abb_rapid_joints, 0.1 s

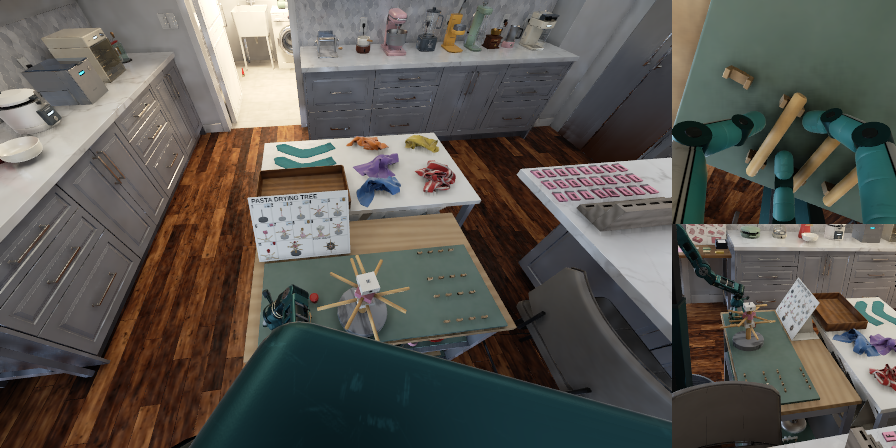R joints 64 21 42 44 -67 75, 311 -313 35, 0 0 -100, -93 -37 0, 40, tips 0 -28 152, 24 14 153, -25 14 153. Torso joints 814. Base. Head -75 50. Camera 49 -75 975, 16 -62 -77, -97 -25 0
MoveAbsJ [63.9,21.4,42.2,44.0,-67.0,75.4], vmax, fine, tool0;
g_MoveTo 39.6;
Set_thumb [0.0,-28.0,152.3];
Set_index [24.3,14.0,152.7];
Set_middle [-24.5,14.2,152.8];
Set_torso [814.0];
Set_base [0.0,0.0,0.0];
Set_head [-75.3,50.0];

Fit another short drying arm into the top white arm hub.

MoveAbsJ [64.0,21.4,42.2,44.0,-67.1,75.5], vmax, fine, tool0;
g_MoveTo 35.7;
Set_thumb [0.0,-25.0,152.3];
Set_index [21.3,12.0,152.6];
Set_middle [-21.5,12.2,152.8];
